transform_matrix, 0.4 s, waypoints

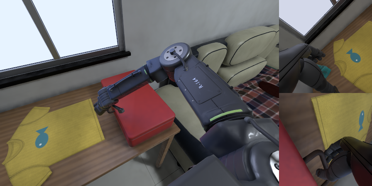R 581 -74 90, 61 -39 -69, 0 87 -50, 23, tips 13 22 105, 17 57 105, 3 58 105, -10 57 102, -23 59 92. L 437 354 348, 0 0 -100, -100 0 0, 81, tips 13 10 103, 18 -89 104, 3 -90 105, -11 -90 102, -24 -88 86. Base. Head -28 45. Camera 125 -37 630, 62 -33 -71, -47 -88 0
right matrix: -0.790 -0.001 0.613 0.581 -0.306 0.867 -0.393 -0.074 -0.531 -0.498 -0.685 0.090; gripper: 0.023; thumb: 0.013 0.022 0.105; index: 0.017 0.057 0.105; middle: 0.003 0.058 0.105; ring: -0.010 0.057 0.102; little: -0.023 0.059 0.092
left matrix: 0.000 -1.000 -0.002 0.437 -1.000 0.000 -0.001 0.354 0.001 0.002 -1.000 0.348; gripper: 0.081; thumb: 0.013 0.010 0.103; index: 0.018 -0.089 0.104; middle: 0.003 -0.090 0.105; ring: -0.011 -0.090 0.102; little: -0.024 -0.088 0.086
base: 0.000 0.000 0.000
head: -0.488 0.785

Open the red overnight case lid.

right matrix: -0.789 0.000 0.615 0.584 -0.307 0.867 -0.393 -0.076 -0.533 -0.499 -0.683 0.088; gripper: 0.016; thumb: 0.012 0.022 0.104; index: 0.017 0.056 0.105; middle: 0.003 0.056 0.105; ring: -0.010 0.056 0.102; little: -0.023 0.058 0.092
left matrix: 0.000 -1.000 -0.001 0.437 -1.000 0.000 -0.001 0.355 0.001 0.001 -1.000 0.348
head: -0.486 0.786
